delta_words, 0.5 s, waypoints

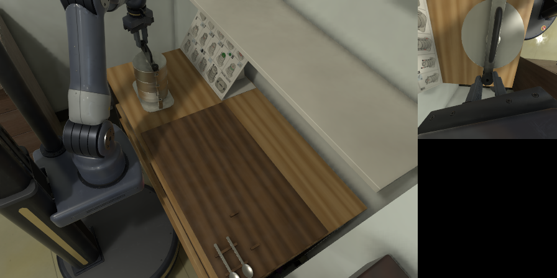R -221 694 983, 1 100 1, -63 2 -78, 25. Base. Camera 907, 5 80 59, 100 -7 0

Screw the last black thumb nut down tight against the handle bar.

R right 0 cw 62 tipleft 1 close 25 B500500500
